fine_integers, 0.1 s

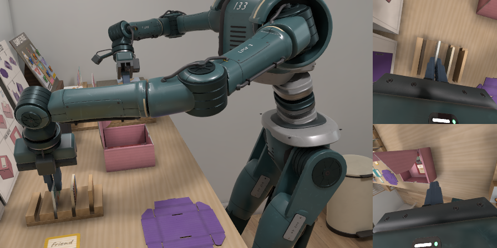R 417 -155 132, -1 50 -86, 4 -86 -50, 0. L 594 291 63, 1 -42 -91, -100 -2 0, 4. Base. Camera 441 1186 451, -14 -94 -30, -99 16 -5
41667,-15530,13173,-26127,-563,41,0,59353,29075,6296,20032,-19673,4412,400,0,0,0

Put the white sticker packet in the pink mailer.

41670,-15533,13174,-26131,-542,23,46,59451,29089,6495,20037,-19672,4420,44,-5,-15,-1
